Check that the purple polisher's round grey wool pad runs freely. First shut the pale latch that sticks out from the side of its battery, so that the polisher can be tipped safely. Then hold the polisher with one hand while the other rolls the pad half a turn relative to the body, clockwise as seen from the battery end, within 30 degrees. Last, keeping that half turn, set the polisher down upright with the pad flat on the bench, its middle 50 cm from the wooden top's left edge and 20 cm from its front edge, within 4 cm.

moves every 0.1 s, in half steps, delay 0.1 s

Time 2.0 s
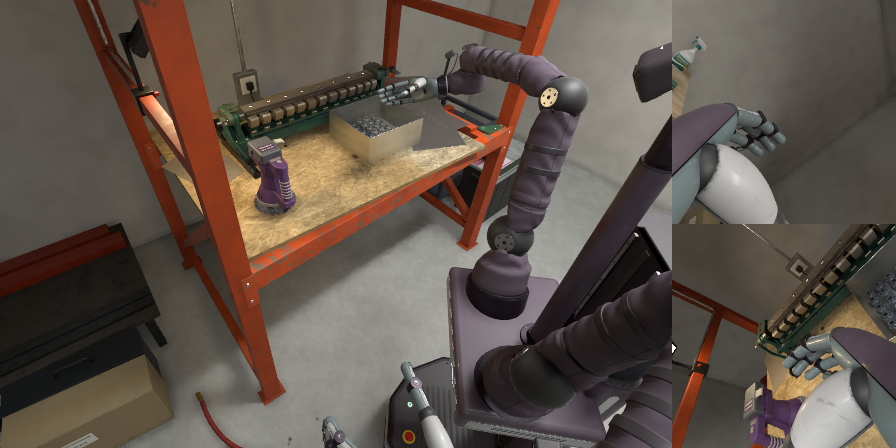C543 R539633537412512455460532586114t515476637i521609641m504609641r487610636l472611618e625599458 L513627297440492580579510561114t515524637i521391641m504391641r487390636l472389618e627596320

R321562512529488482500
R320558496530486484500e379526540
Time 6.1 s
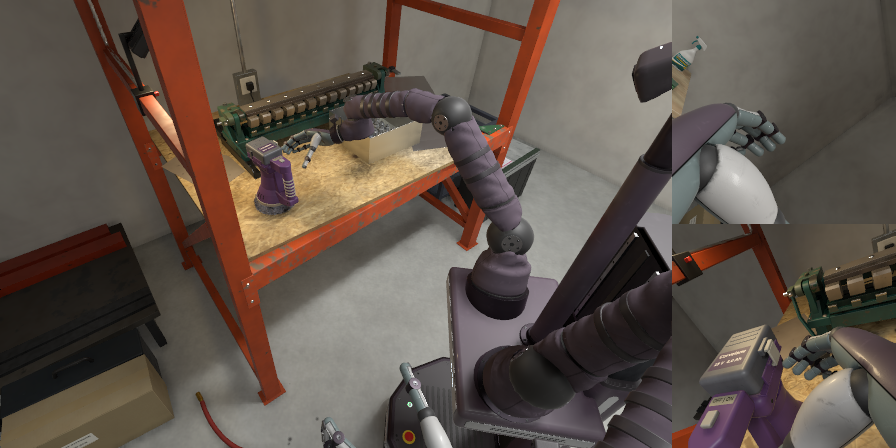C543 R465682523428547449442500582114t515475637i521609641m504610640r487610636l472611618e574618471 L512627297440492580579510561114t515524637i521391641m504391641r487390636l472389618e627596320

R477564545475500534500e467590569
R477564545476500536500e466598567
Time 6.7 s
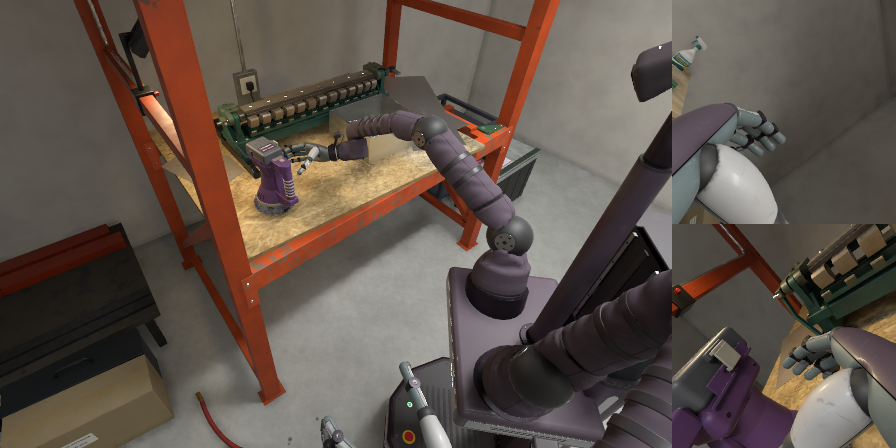C543 R459694532420519443442500582114t515475637i521609641m504610640r487610636l472611618e568638485 L512627298440492580579510561114t515524637i521391641m504391641r487390636l472389618e627596320

hold
R503500498498500501500
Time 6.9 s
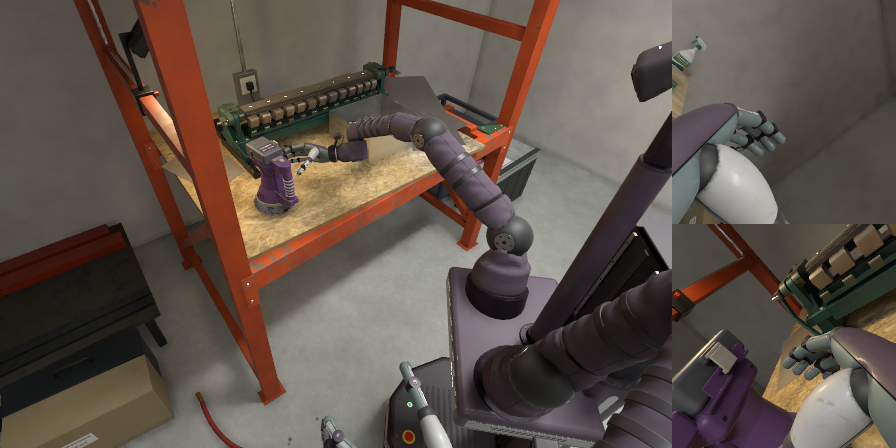C543 R459694533420518443442500582114t515475637i521609641m504610640r487610636l472611618e568639485 L512627297440492580579510561114t515524637i521391641m504391641r487390636l472389618e627596320

hold
hold
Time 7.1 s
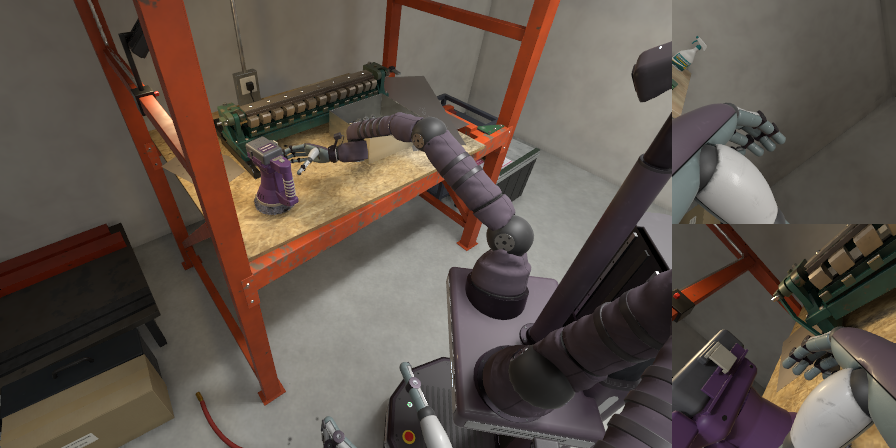C543 R459694533420517443442500582114t515475637i521609641m504610640r487610636l472611618e568639485 L512627297440492580579510561114t515524637i521391641m504391641r487390636l472389618e627596320

hold
R479500488500488500500
R457502476502478499500
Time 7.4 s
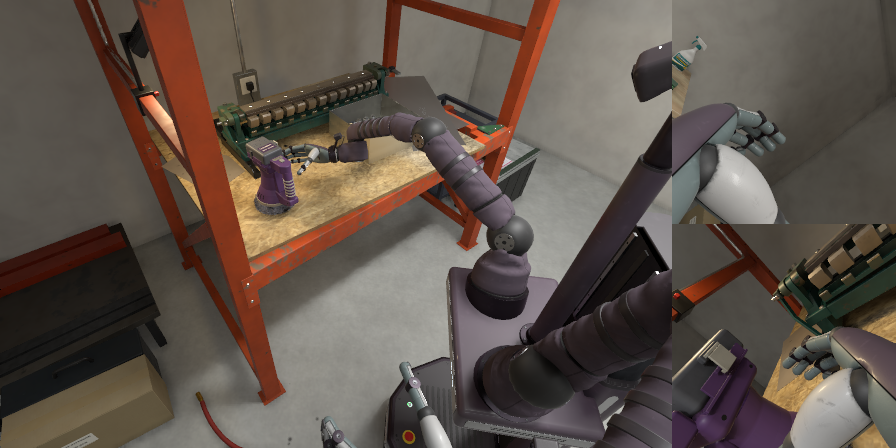C543 R459694532420517443442500582114t515475637i521609641m504610640r487610636l472611618e568639485 L512627297440492580579510561114t515524637i521391641m504391641r487390636l472389618e627596320

R444506468502476499500
R446506467500482500500
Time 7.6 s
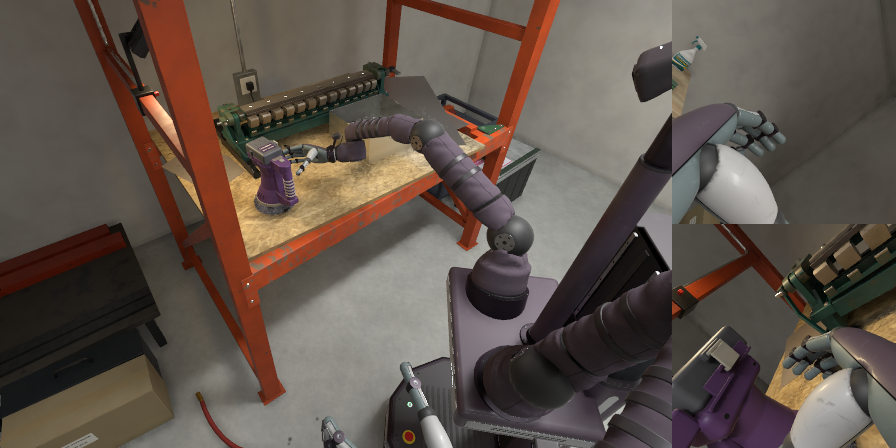C543 R456694530424517437437500577114t515475637i521609641m504610640r487610636l472611618e564644486 L512627297440492579579510561114t515524637i521391641m504391641r487390636l472389618e627596320

R456506467500490500500
R463504467
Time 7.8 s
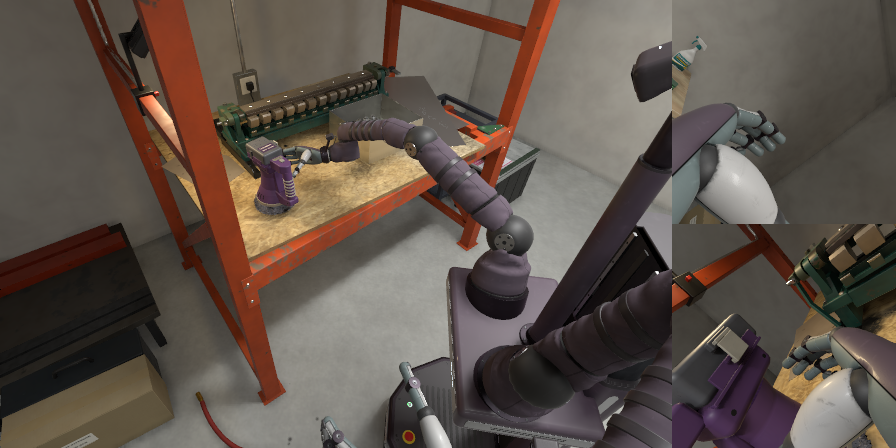C543 R451695528427518434433500574114t515475637i521609641m504610640r487610636l472611618e562648485 L512627297440492580579510561114t515524637i521391641m504391641r487390636l472389618e627596320

R467504467
R471504469
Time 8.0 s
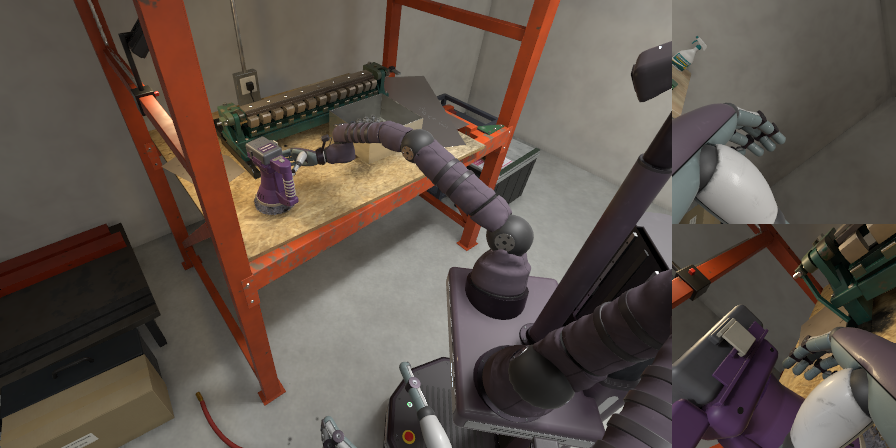C543 R448696525428518433432500573114t515475637i521609641m504610640r487610636l472611618e560648484 L512627297440492580579510561114t515524637i521391641m504391641r487390636l472389618e627596320

R480502478
hold
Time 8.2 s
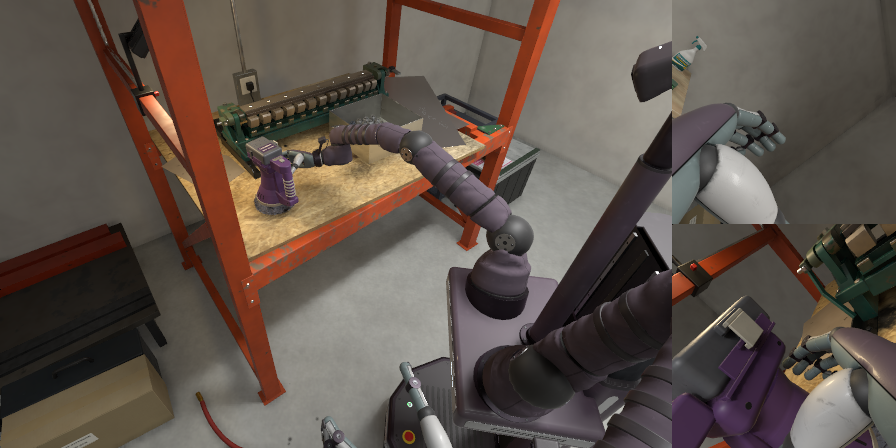C543 R446696522428518433432500573114t515475637i521609641m504610640r487610636l472611618e559649484 L512627297440492580579510561114t515524637i521391641m504391641r487390636l472389618e627596320

hold
Rt500504502i500495500m500495500r500495500l500496502
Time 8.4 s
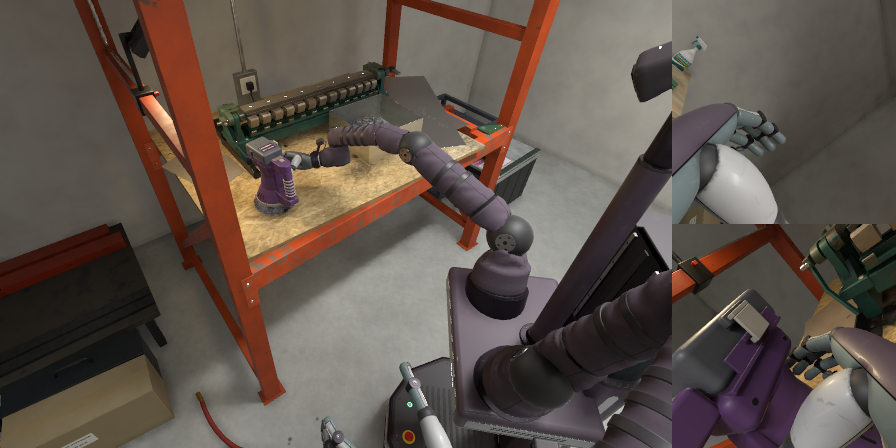C543 R445697522428518433432500573114t515475637i521609641m504610640r487610636l472611618e559649483 L512627297440492580579510561114t515524637i521391641m504391641r487390636l472389618e627596320

hold
Rt500506502m500495500r500495500
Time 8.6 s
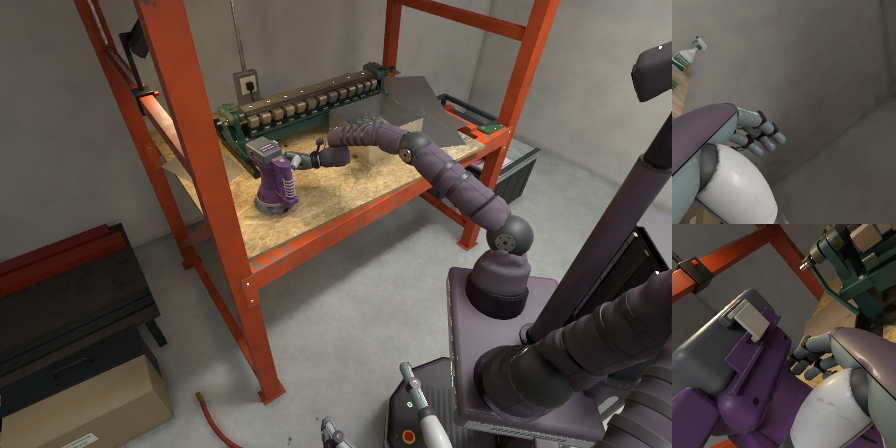C543 R445697522428518433432500573114t515477638i521606641m504607640r488607636l472609619e559649483 L512627297440492580579510561114t515524637i521391641m504391641r487390636l472389618e627596320

Rt500507501i500497499m500495500r500495500l500493501
R502498499i500497500m500495500r500495500
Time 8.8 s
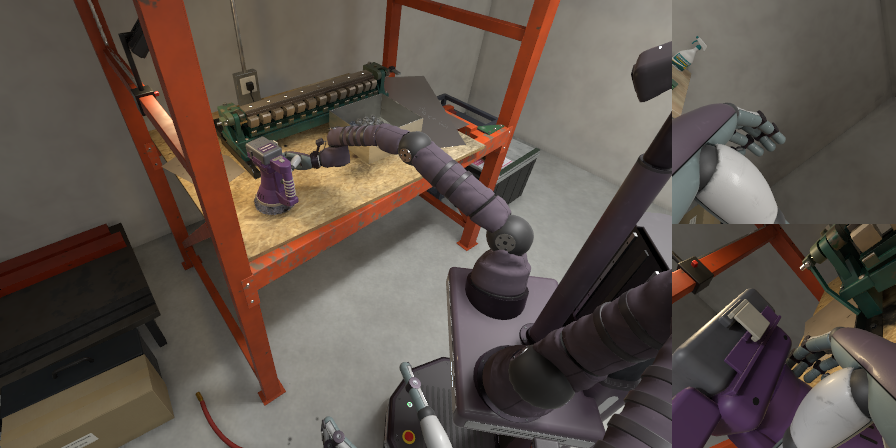C543 R445697522428518433432500573108t515481639i521604641m504604640r488604636l472607620e559649483 L512627297440492580579510561114t515524637i521391641m504391641r487390636l472389618e627596320

Rt500502501i500496500m500495500r500495500l500495500
Rt500500501i500495500m500495500r500495500l500496500
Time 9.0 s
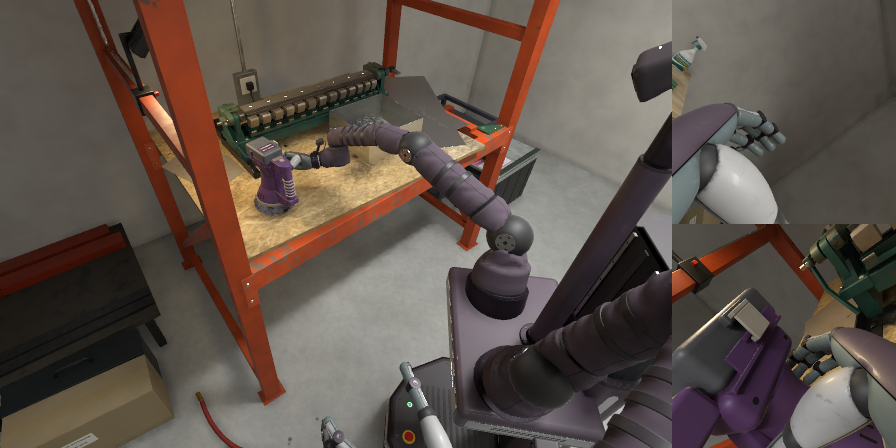C543 R445697522428518433432500573105t515481638i521602641m504600640r488601636l472601621e559649483 L512627297440492580579510561114t515524637i521391641m504391641r487390636l472389618e627596320

Rm500495500r500495500l500496500
Ri500496500m500495500r500495500l500496500
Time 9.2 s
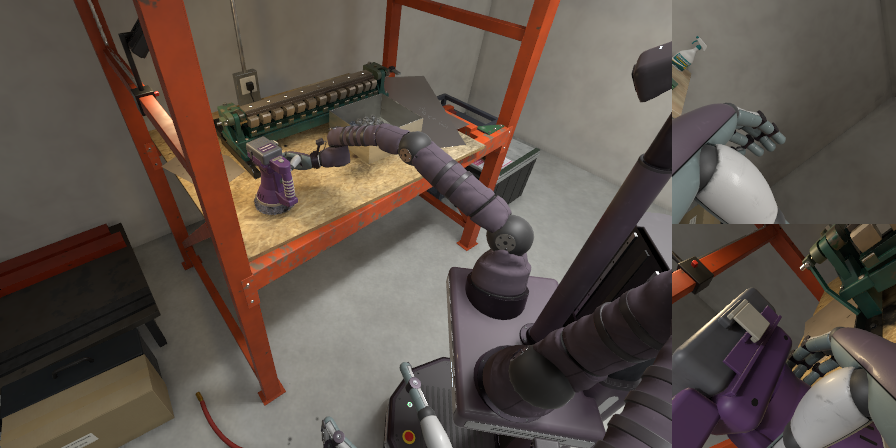C543 R445697522428518433432500573100t515483640i521598641m504597640r488598636l472598621e559649483 L512627297440492580579510561114t515524637i521391641m504391641r487390636l472389618e627596320

Ri500495500m500495500r500495500l500496500
Ri500495500m500495500r499500500l500496500
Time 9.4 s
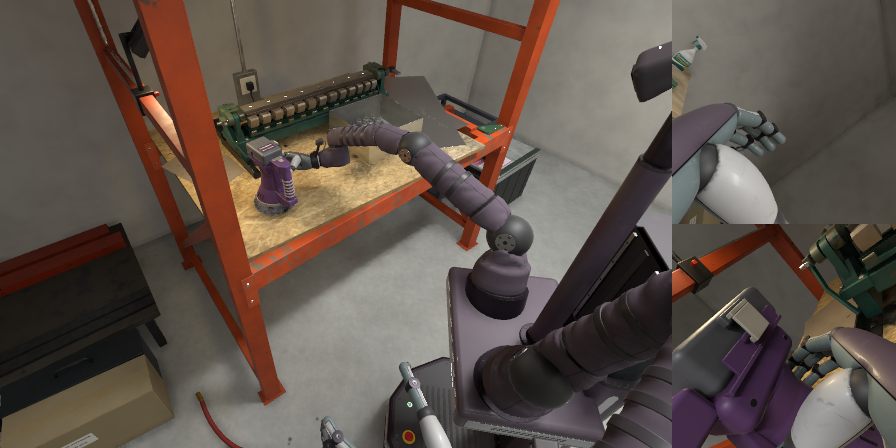C543 R445697522428518433432500573099t515481639i521596641m504595640r488596636l472596621e559649483 L512627297440492580579510561114t515524637i521391641m504391641r487390636l472389618e627596320

Ri500495500m500501500r500501500l500496500
Ri500495500m500501500r500501500l500496500
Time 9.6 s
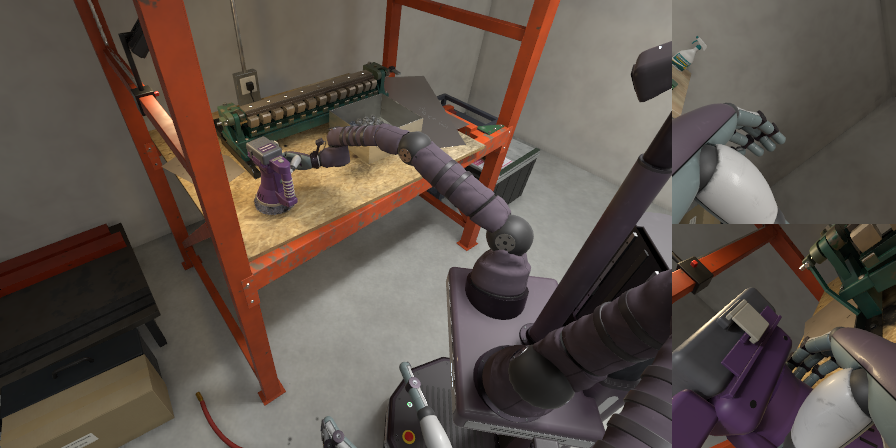C543 R445697522428518433432500573097t515481639i521592641m504594641r487596636l472593621e559649483 L512627297440492580579510561114t515524637i521391641m504391641r487390636l472389618e627596320

Ri500495500l500496500
Rt500506502i500498500m500498500r500499500l500499500
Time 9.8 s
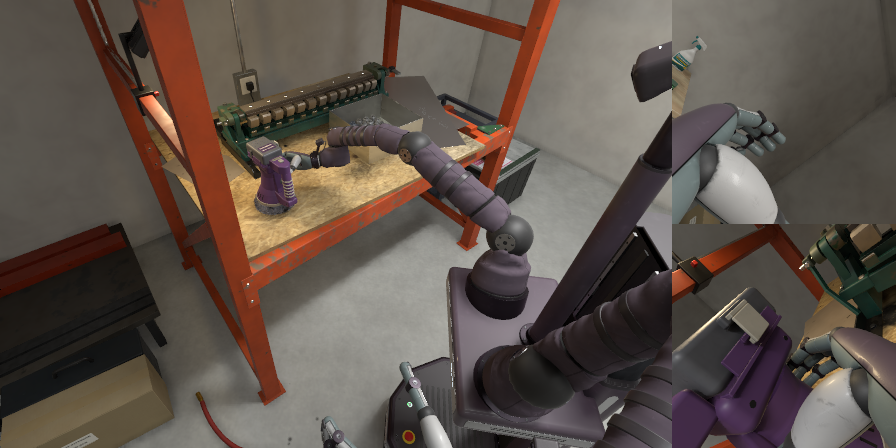C543 R445697522428518433432500573097t515481639i521591641m504595641r487597636l472590621e559649483 L512627297440492580579510561114t515524637i521391641m504391641r487390636l472389618e627596320

Rt500518504i500492500m500495500r500498500
Rt501532505i500485499m500491499r500496500l500499500
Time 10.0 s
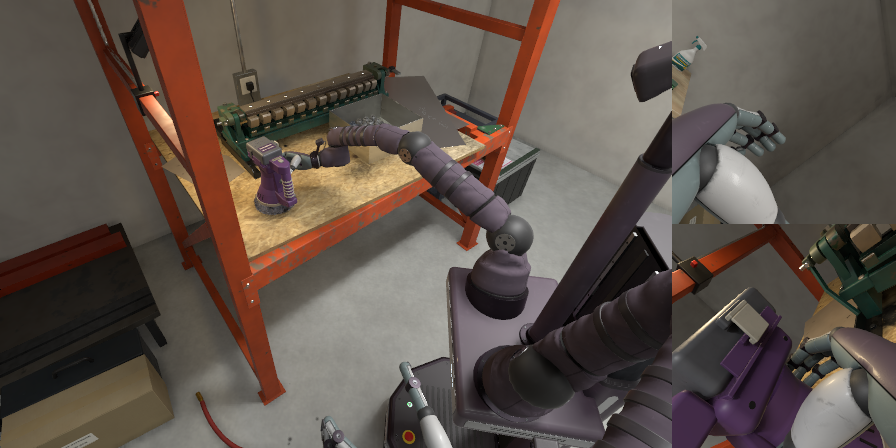C543 R445697522428518433432500573090t515487641i521590641m504594641r487596636l472590621e559649483 L512627297440492580579510561114t515524637i521391641m504391641r487390636l472389618e627596320

Rt501539503i500479498m500488499r500494500l500498500
Rt500535502i499478498r500493500l500497500
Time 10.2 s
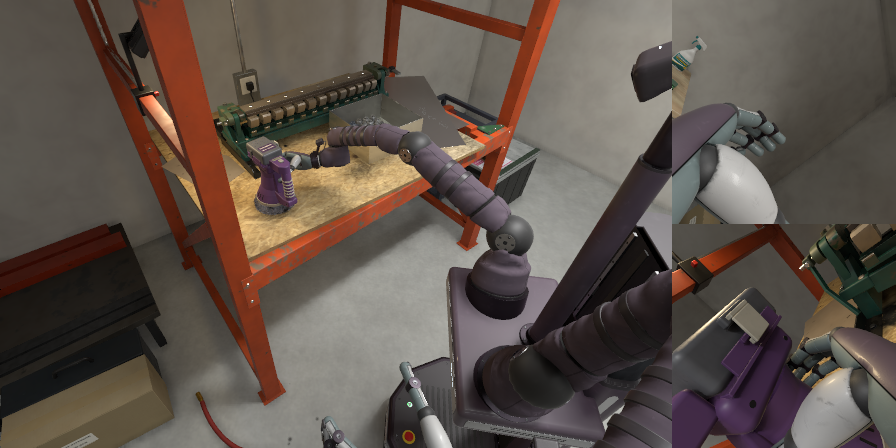C543 R445697522428518433432500573085t516492642i521590641m504594641r487596636l472590621e559649483 L512627297440492580579510561114t515524637i521391641m504391641r487390636l472389618e627596320

Rt500534500i499477497m500486498l500496500
hold
Ri500477497r501493500l500496501
hold
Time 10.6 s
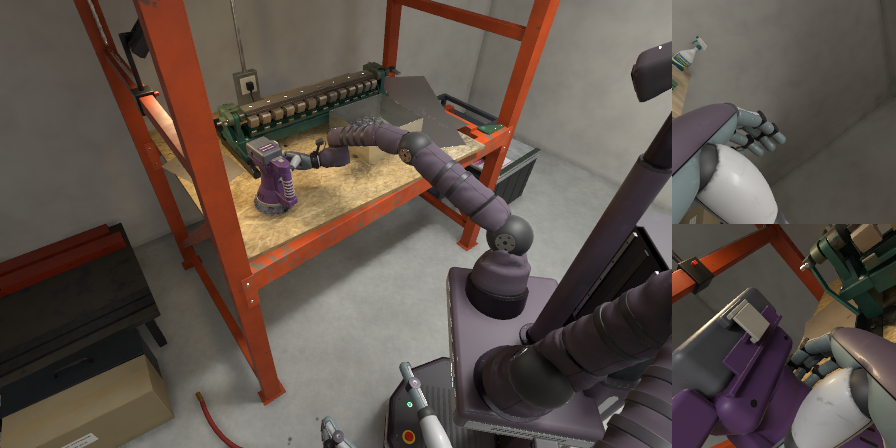C543 R445697522428518433432500573084t516492641i520589641m504592640r488594636l472589621e559649483 L512627297440492580579510561114t515524637i521391641m504391641r487390636l472389618e627596320

hold
R503488498 L489518534494508499500
R505474497497500499500 L475536573490518500500
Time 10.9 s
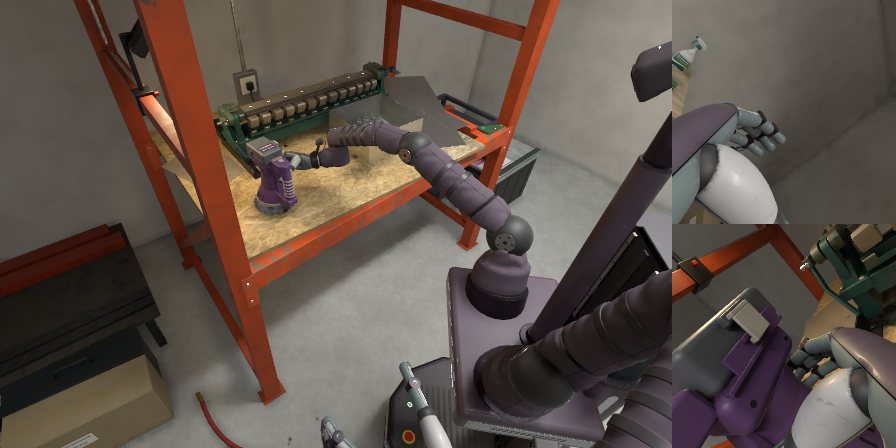C543 R445697522428518433432500573084t516492641i520589641m504592640r488594636l472589621e559649483 L512627298440492580579510560114t515524637i521391641m504391640r487390636l472389618e627596320

R510458493488506496500 L464552605484524499500
R513442491478510493500 L460556615483528500500
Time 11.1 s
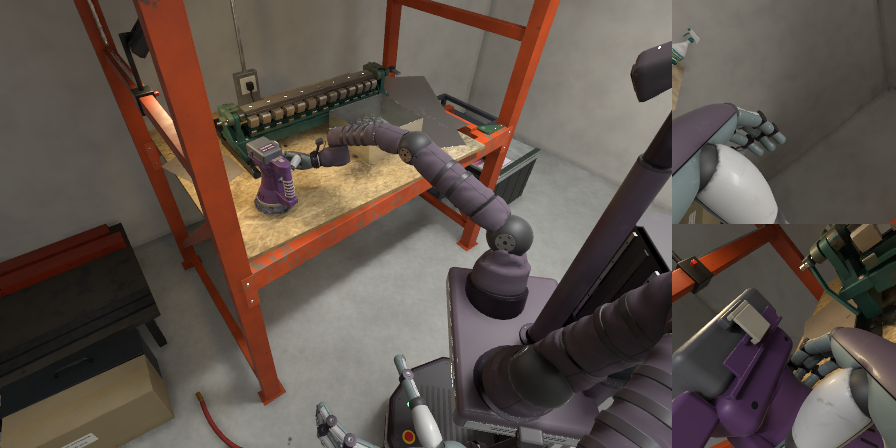C543 R445696522428518433433502574084t512491641i520588641m504592640r488594636l472589621e560647483 L509632307446496584583512554114t515524637i521391641m504391640r487390636l472389618e625596317

R517436486470514492500i500480498m501489499l501498500 L460558615483528500500
R519444482466516489500t507537502i501482498l501499500 L462558614483528500500
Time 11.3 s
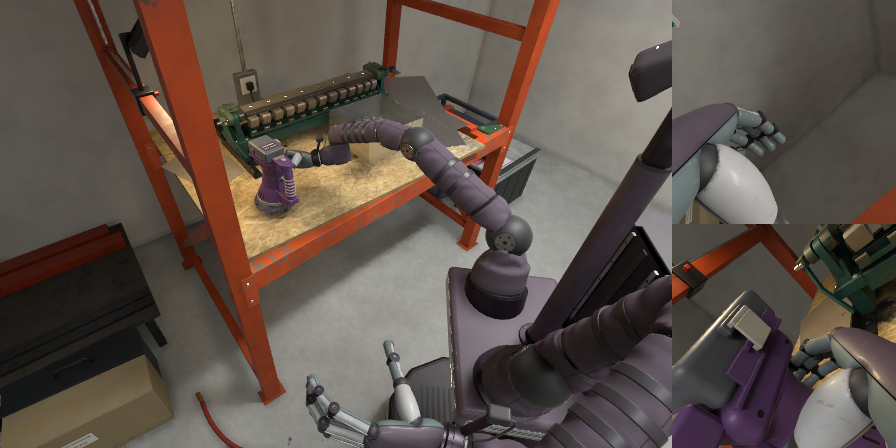C543 R446691521425514435436510576083t509491640i520587641m504591640r488594636l472590621e561641481 L506637317453500588587515547114t515524637i521391641m504391640r487390636l472389618e622596314

R522460482465518488500 L460558615482528498500
R520472484464518486500 L460558618482528498500
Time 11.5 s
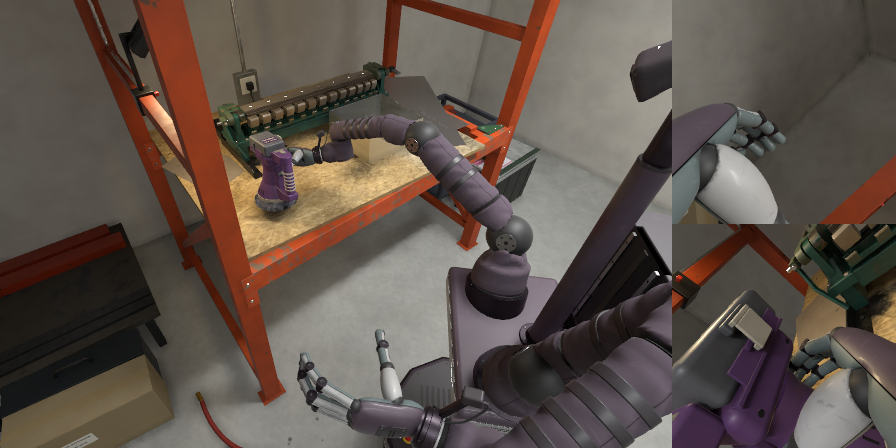C543 R447688520423510437440520577083t508491641i520587641m504592641r488595636l472591621e563636479 L503642327460505592591517539114t515524637i521391641m504391640r487390636l472389618e617595310

R521478485464518486500 L460556618482526498500
R520482484464518486500 L460556618483526500500
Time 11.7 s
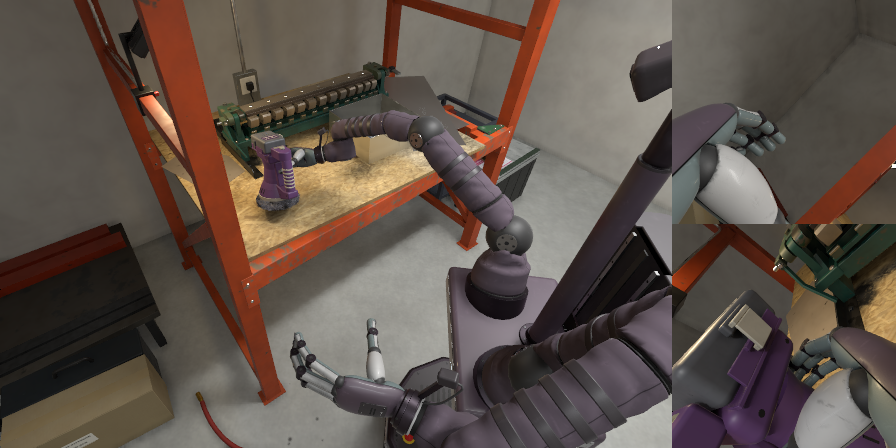C543 R449687519420507441445530578083t508491641i520588641m504592641r488595636l472591621e565632477 L499647337467510594594518531114t515524637i521391641m504391640r487390636l472389618e611595307

R522486482464518486500t509536501i501481497m500489498r500494500l499497500 L461556619483526500500
R519486482464518486500 L461556619483526500500
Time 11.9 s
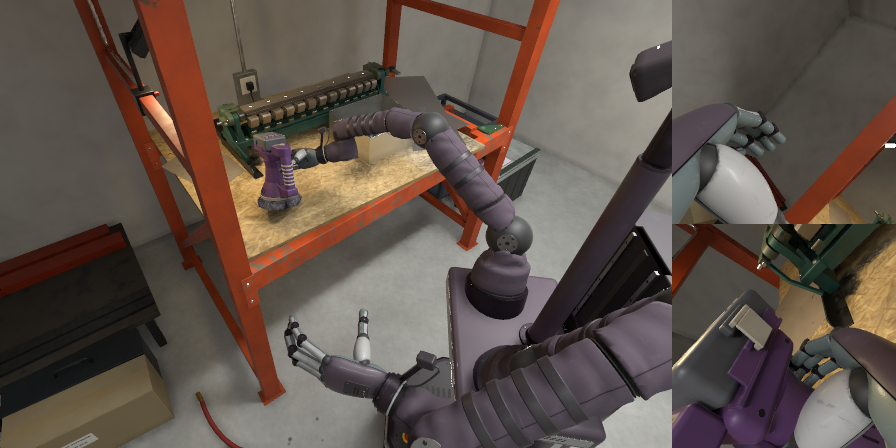C543 R450686518417505445451540577083t509492641i520588641m504592641r488595636l472591621e567628476 L496652347475514596596519522114t515524637i521391641m504391640r487390636l472389618e604595303

R519488482464518486500e509466472 L463556618483526500500
R519488482464518486500e507468471 L464554620484526501500
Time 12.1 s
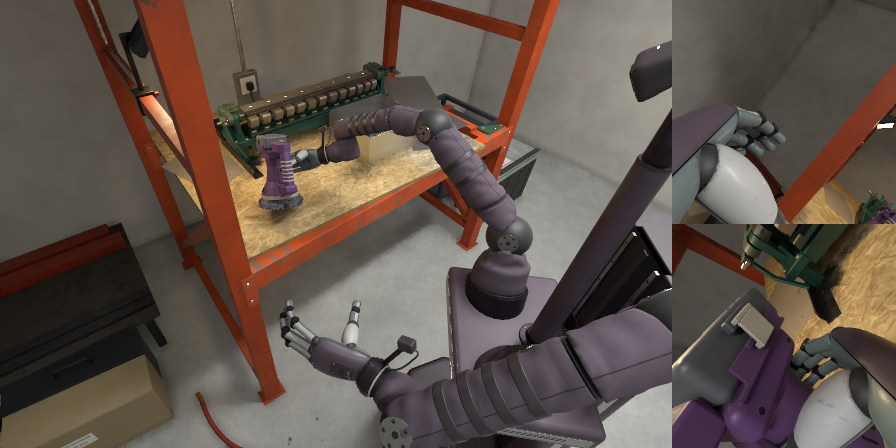C543 R451685517414502449457550575083t511493641i520589640m504593641r487595636l471590620e568625473 L493657357482519596597520514114t515524637i521391641m504391640r487390636l472389618e596596300

R520488484464518486500t506534501i501478497l501496501 L464554620484524501500
R520490484464518486500 L463554623484524501500
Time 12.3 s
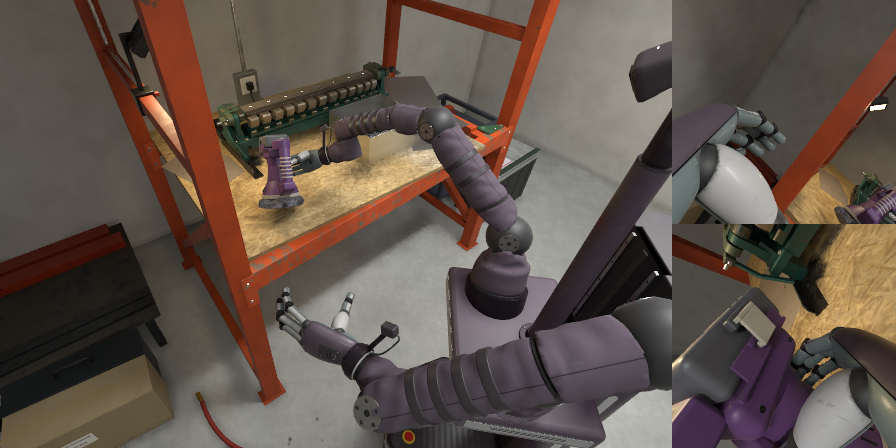C543 R453685516412501453462559571083t511493641i520589640m504593640r487596636l471590621e569623471 L490661367489523597598521506114t515524637i521391641m504391640r487390636l472389618e587598298

R520490484464518486500 L463554623484524501500
R519490482464518486500 L464552624484524501500
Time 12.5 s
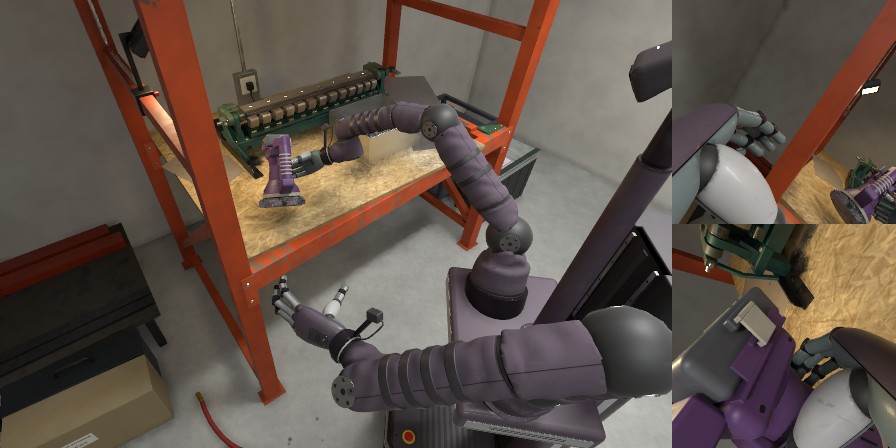C543 R454685515409500458469568566083t512493641i520589640m504593640r487595636l472590621e570620469 L488666377496528596598521498114t515524637i521391641m504391640r487390636l472389618e578601297

R519490482463518489500t504534501m500487498l500498500 L464552624485524503500
R519490485463518489500 L466552623485524503500e380550517
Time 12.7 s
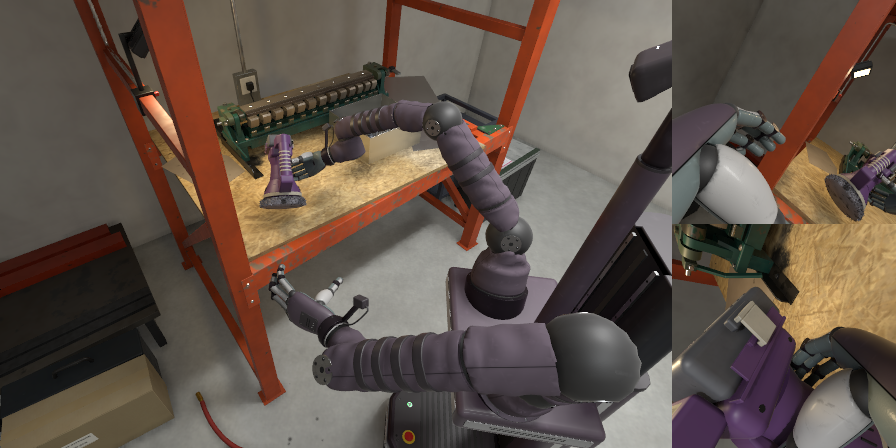C543 R455685514407499463475576560083t512493641i520589640m504593640r487595636l472590621e571618467 L485671387503532595597521490114t515524637i521391641m504391640r487390636l472389618e568604298

R519490485464518486500t502533501 L467552625485524503500e382554526
R519490485464518486500 L467550625485524503500
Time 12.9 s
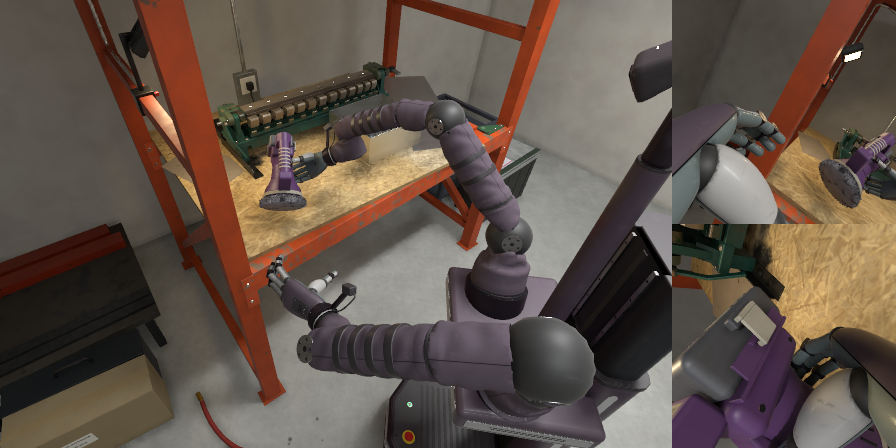C543 R457685514405499468480582553083t512493641i520590640m504593640r487596636l472590621e572616465 L482676398510536593596521482114t515524637i521391641m504391640r487390636l472389618e558608300

R519488482464518486500 L466550626485522503500
R519488482464518486500 L466550626485522503500
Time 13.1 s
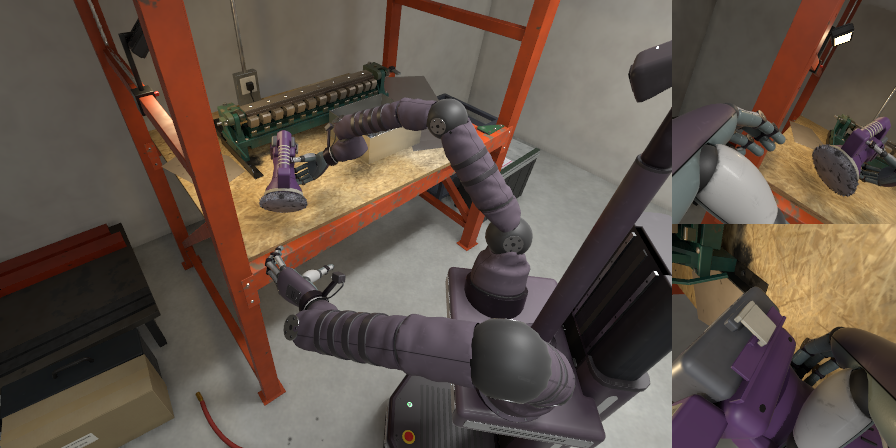C543 R458684513404499473487588545083t511493641i520590640m504593640r487596636l472590621e572614462 L480680408516540590594521474114t515524637i521391641m504391640r487390636l472389618e549612303

R519488482464518486500 L466550626486522505500
R517490483464518486500 L467550628486522505500
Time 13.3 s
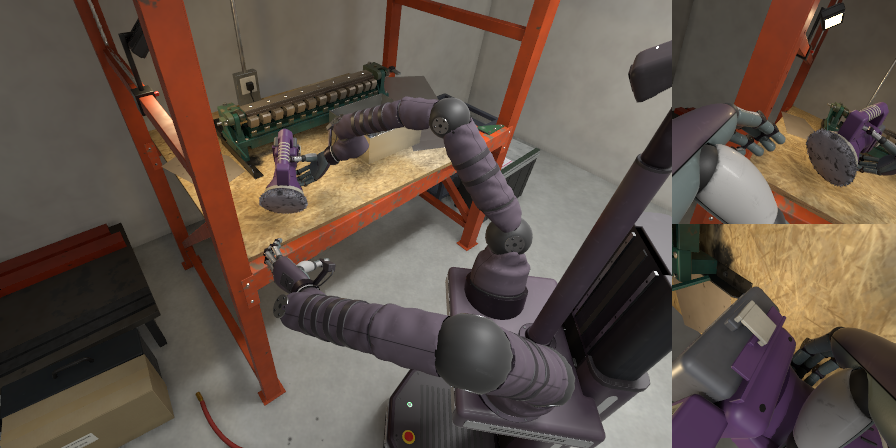C543 R459684512403501477492593536083t512493641i520590640m504594640r487596636l472590621e573612459 L477684418522543587592520467114t515524637i521391641m504391640r487390636l472389618e542617309

R517488483464518486500t501532501r501493500l501496501 L466550626486522505500
R520490484464518486500 L467550628483522504500
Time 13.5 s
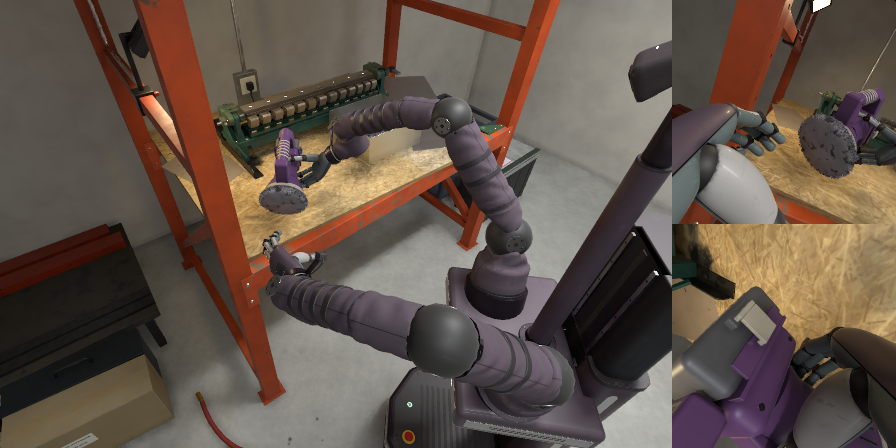C543 R461684511402503482498596527083t512494641i520590640m504594640r487596636l472590621e573611457 L475689429527547584589520460114t515524637i521391641m504391640r487390636l472389618e535621317

R519488482462518487500t499532501 L466550626483522504500
R517488483465518488500l500498500 L469546621486520505500
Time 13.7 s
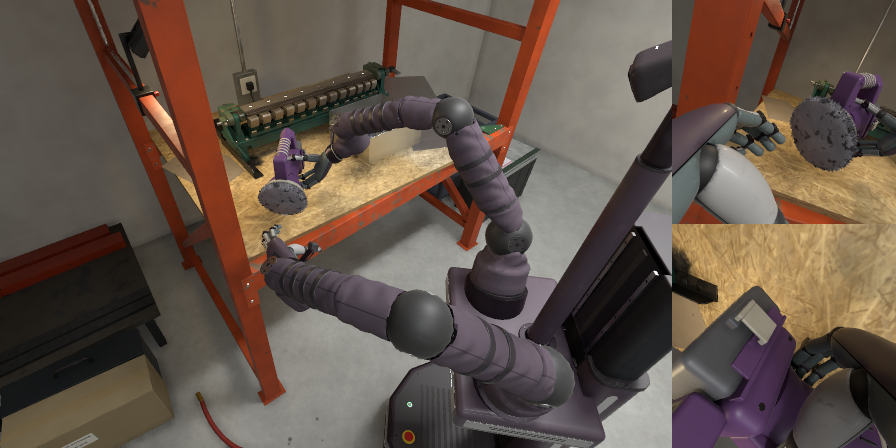C543 R462684510401505487503599516083t513494641i520590640m504594640r488596636l472590621e573610455 L472694439533551580586519453114t515524637i521391641m504391640r487390636l472389618e531626328

R514488488474512491500 L479534585491514504500
R509490492
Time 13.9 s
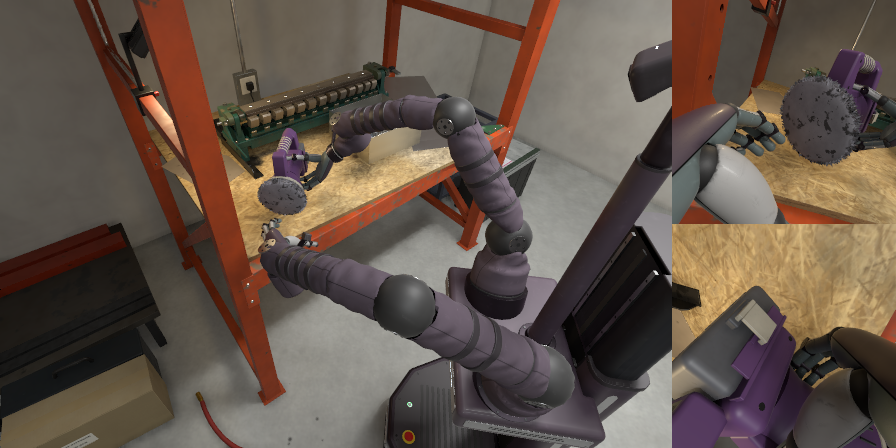C543 R463684509401507491507600507083t513494642i520590640m504594640r488596636l472591621e573609453 L470697448537553576583518447114t515524637i521391641m504391640r487390636l472389618e528630338

Rt497531501l500497500 L495504511
hold
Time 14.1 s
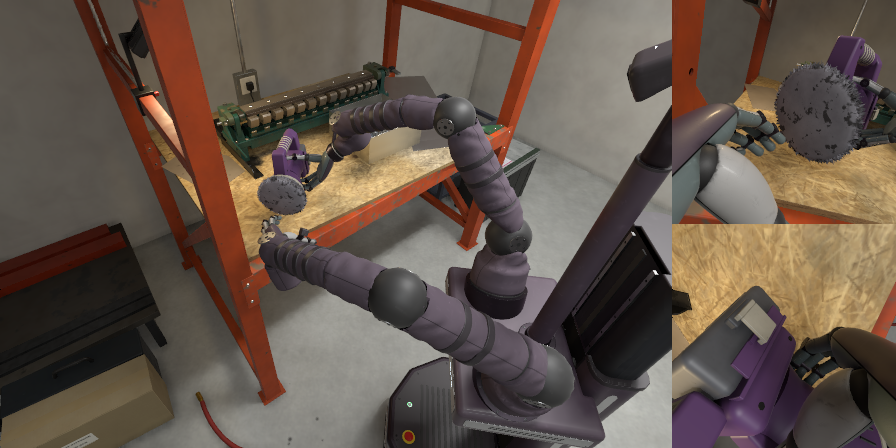C543 R463684509401508492508600505083t513494642i520591640m504594640r488596636l472591621e573609453 L470698450537554575582518446114t515524637i521391641m504391640r487390636l472389618e528631340

hold
Rt497531500m500485498r501493500l501496501
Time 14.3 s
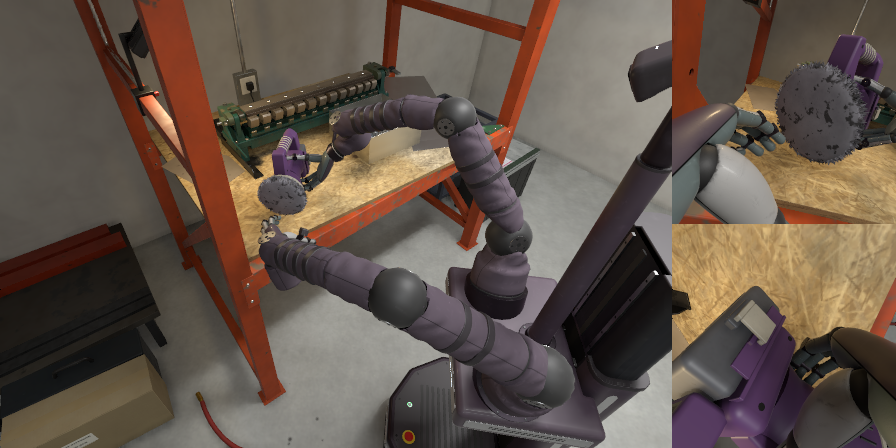C543 R463684509401508492508600505083t512494642i520590640m504594640r488596636l472591620e573609453 L470698450537554575583518447114t515524637i521391641m504391640r487390636l472389618e528631340

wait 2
R501490494 L503494493
Rt496531501l500497501
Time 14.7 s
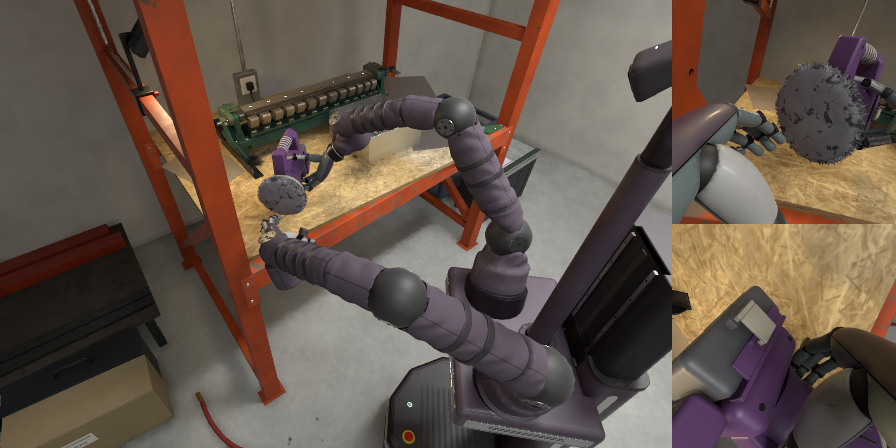C543 R463684509401508492508600505083t512494641i520590640m504594640r488597636l473591621e573609453 L470698450537554575583518447114t515524637i521391641m504391640r487390636l472389618e528631340

hold
hold
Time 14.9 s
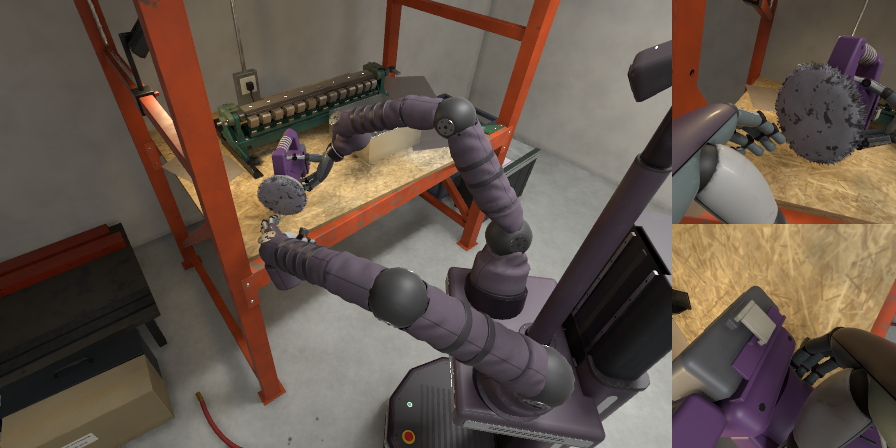C543 R463683508401508491508600505083t511494641i520590640m504594640r488597636l472591621e573609453 L470698450537554575583518447114t515524637i521391641m504391640r487390636l472389618e528631339

hold
L498506518
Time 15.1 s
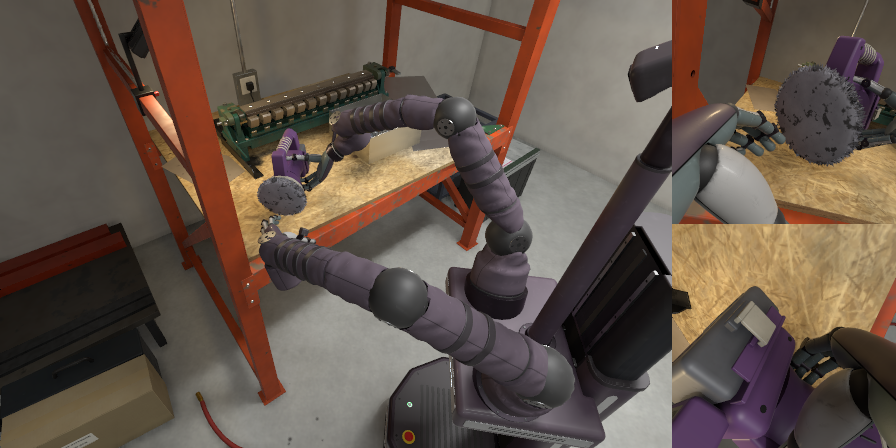C543 R463683508401508491508600505083t510494641i520590640m504594640r488597636l472592621e573609453 L470698450537554575583518447114t515524637i521391641m504391640r487390636l472389618e528631339

L491514540
L488522560
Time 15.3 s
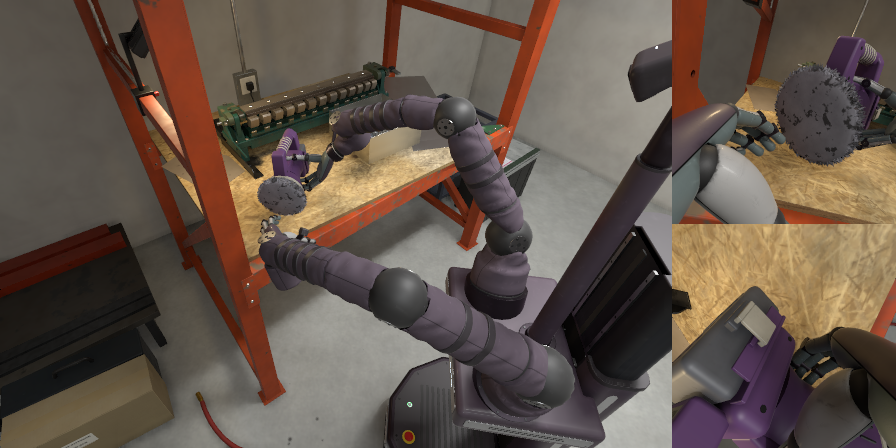C543 R463683508401508491508600505083t510494642i520590640m504594640r488597636l472592621e573609453 L469698451537554575583518447114t515524637i521391641m504391640r487390636l472389618e527632342

L486524563
L492516555
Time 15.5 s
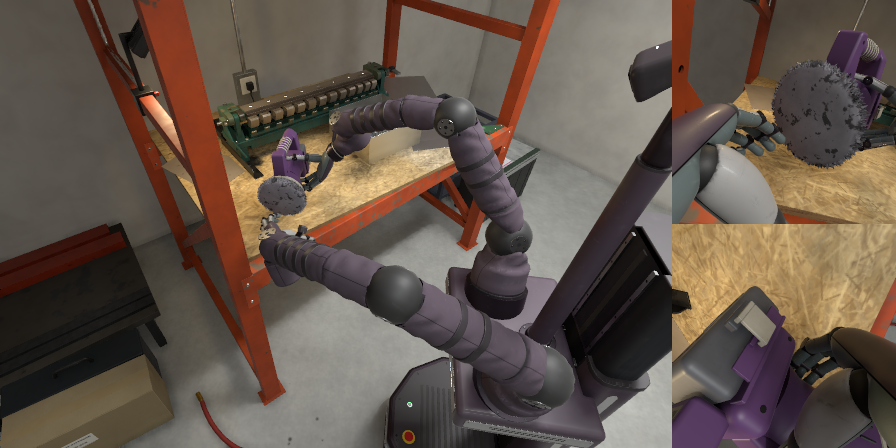C543 R463683509401508492508600505083t510494642i520590640m504594640r488597636l472592621e573609453 L468701456537554575583518446114t515524637i521391641m504391640r487390636l472389618e526636346

L500506542
L503498529
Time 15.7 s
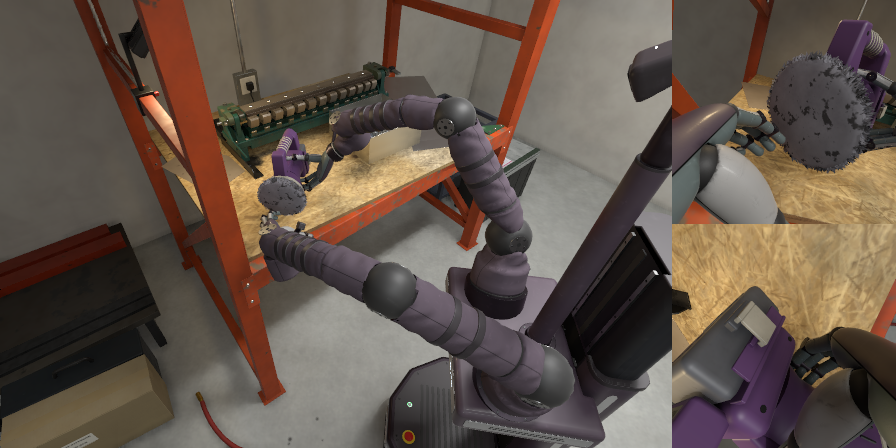C543 R463684509401508492508600505083t510494642i520590640m504594640r488597636l472592621e573609452 L467702461537555575582518446114t515524637i521391641m504391640r487390636l472389618e525638350

L508496519
L511496509
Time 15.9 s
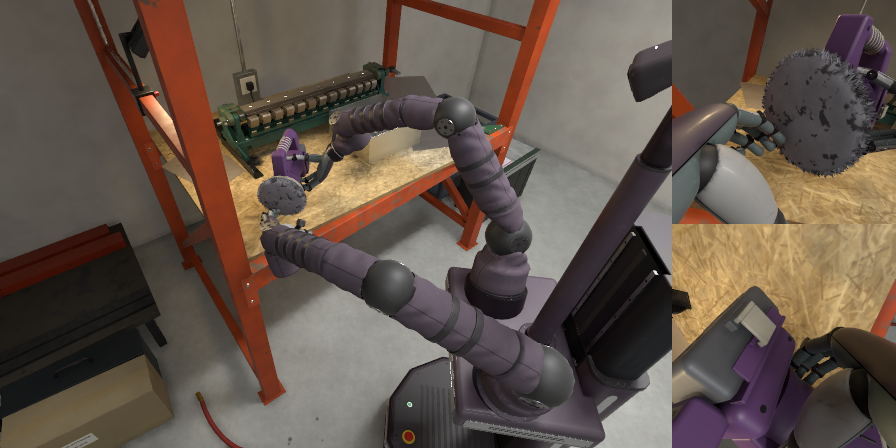C543 R463683509401508492508600505083t510494641i520590640m505594640r488597636l472592621e573609453 L467702464537555575583518447114t515524637i521391641m504391640r487390636l472389618e526638351

L521496502500500500500
L532494497
